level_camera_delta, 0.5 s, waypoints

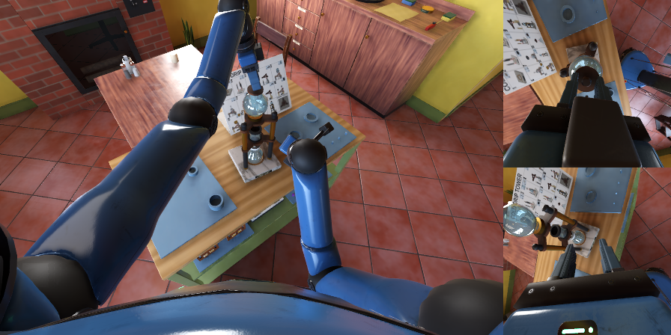R 131 545 420, 5 75 66, 81 35 -47, 45. L 14 456 635, 26 96 3, 9 0 -100, 33. Base. Head 3 57. Camera 917, 0 84 54, 100 0 0

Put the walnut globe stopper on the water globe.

R500500500 L443441517515490497500 B500500500 E500500
